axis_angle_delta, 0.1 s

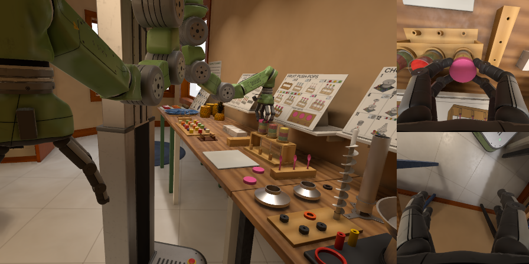R 67 -602 238, 0 0 -100, 71 70 0, 126, tips 18 -74 147, 18 74 147, -18 74 147, -18 -74 147. L 456 484 189, 0 0 -100, -52 85 0, 35, tips 19 26 146, 18 -25 146, -18 -26 146, -18 26 146. Base. Camera 317 -829 415, -17 95 -24, 98 19 5

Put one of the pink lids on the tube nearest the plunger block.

right position: 0.0 0.0 0.0; index: 0.0 0.0 0.0; middle: 0.0 0.0 0.0
left position: 0.0 0.0 -0.2; rotation: -0.96 0.28 0.07 0.1; gripper: 3.7; thumb: 0.0 0.1 0.0; index: 0.0 -0.1 0.0; middle: 0.0 -0.1 0.0; ring: 0.0 0.2 0.0
base: 0.0 0.0 0.0
